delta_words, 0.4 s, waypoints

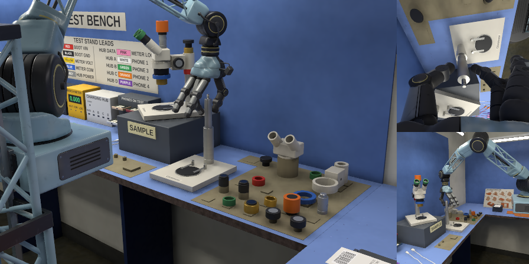R 26 381 1552, -5 100 -2, -78 -5 -63, 36, tips 0 -31 175, 30 109 169, 0 29 178, -30 113 167. Base. Camera 599, 0 29 96, 100 2 0

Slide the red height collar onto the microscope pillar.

R up 4 open 4t500498500i500515489m500503500r500512491 B500500500
